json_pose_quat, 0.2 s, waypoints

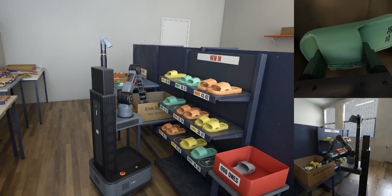R 445 201 673, 20 -3 -98, 96 -17 20, 70. Base. Camera -833 -1420 1375, 60 75 -27, 78 -62 3
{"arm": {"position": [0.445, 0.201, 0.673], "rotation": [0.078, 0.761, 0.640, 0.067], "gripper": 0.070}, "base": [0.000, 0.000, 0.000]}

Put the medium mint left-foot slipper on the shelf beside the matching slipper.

{"arm": {"position": [0.450, 0.203, 0.710], "rotation": [0.081, 0.761, 0.640, 0.069], "gripper": 0.060}}
